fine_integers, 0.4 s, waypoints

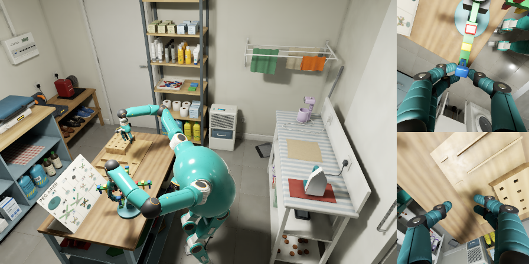R 405 -482 1060, -1 0 -100, 53 -85 0, 40, tips 0 -29 146, 12 28 147, -12 28 147. L 489 112 1114, 5 -3 -100, -100 2 -5, 15, tips 0 16 145, 12 -19 146, -12 -13 146. Base. Camera 322 1119 2201, -23 -78 -58, -96 29 -2
40499,-48218,105987,30193,8601,-128,4019,0,-2931,14574,1152,2783,14684,-1151,2813,14679,48882,11193,111447,-21936,22295,-840,1498,0,1639,14501,1151,-1853,14634,-1151,-1285,14620,0,0,0

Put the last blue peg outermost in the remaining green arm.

40506,-48222,105987,30192,8599,-123,4036,0,-2942,14571,1152,2794,14678,-1152,2824,14673,48868,11165,110560,-21932,22305,-838,0,0,1143,14309,1152,-1149,14428,-1152,-1385,14620,-15,-1,-1
